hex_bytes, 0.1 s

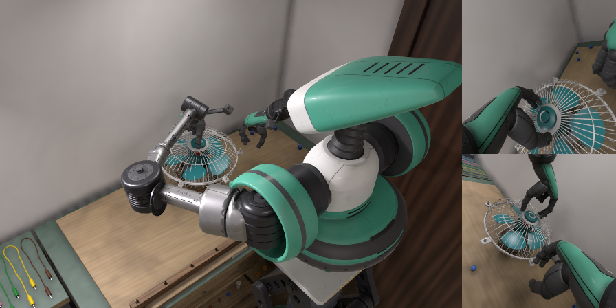R 108 926 1098, -1 100 0, -88 -1 48, 31, tips 15 24 124, 24 69 125, 6 70 125, -10 40 66, -21 39 60. L -78 909 1093, 1 100 -1, 17 -1 -99, 58, tips 15 -10 125, 24 -83 126, 7 -83 125, -10 -42 58, -22 -41 52. Base. Camera 1159, 2 67 75, 100 -4 0

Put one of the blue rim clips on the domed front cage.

8E57708057ED7F7880B9580D8127F37FD7E87F38007E77F380080080080080080071C89F7FD7FD7FE8945FB8008008008008008008008008008017EB8247F17F77F8800800800
